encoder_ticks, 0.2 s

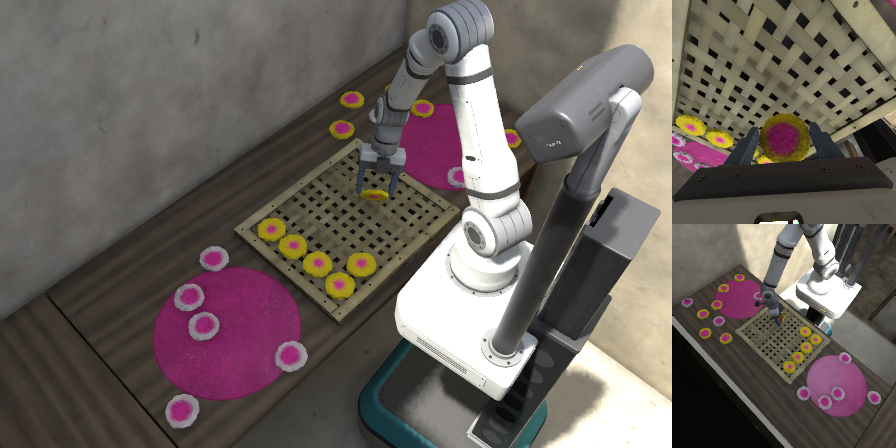R joints 20 26 133 29 35 7, 399 -57 114, -8 32 -94, -80 -58 -13, 71. Torso joints 544. Base. Camera -155 822 1360, 36 -47 -80, -79 -62 1
2275,2346,3559,2374,2450,2132,71,544,0,0,2048

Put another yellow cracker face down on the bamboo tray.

2235,2392,3525,2407,2543,2135,69,544,0,0,2048
